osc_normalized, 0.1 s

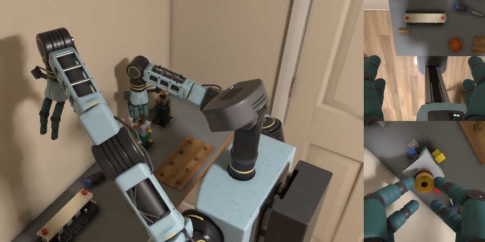R 610 -335 161, 2 3 -100, -78 62 0, 22, tips 19 -19 131, 19 19 131, -19 17 130, -19 -16 130. L 505 118 514, 0 0 -100, 0 -100 0, 112, tips 19 66 131, 19 -66 131, -19 -66 131, -19 66 131. Base. Camera -214 786 1302, 38 -67 -64, -86 -51 3

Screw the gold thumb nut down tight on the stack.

[0.011, -0.022, 0.004, 0.000, 0.001, -0.338, 0.89, 0.000, 0.000, 0.000, 0.000, 0.000, 0.000, 0.000, 0.000, 0.000, 0.000, 0.000, 0.000, 0.000, 0.000, 0.000, 0.000, 0.000, 0.000, -1.00, 0.000, 0.000, 0.000, 0.000, 0.000, 0.000, 0.000, 0.000, 0.000, 0.000, 0.000, 0.000, 0.000, 0.000, 0.000]
